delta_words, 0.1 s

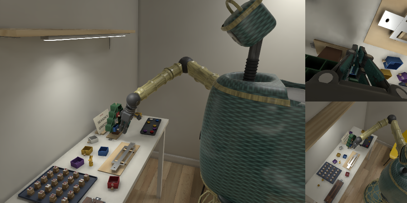R -172 637 1190, -30 95 9, -29 0 -96, 4. Base. Camera 722, 1 34 94, 100 -3 0

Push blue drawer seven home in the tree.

R left 12 away 3 tipaway 0 open 3 B500500500
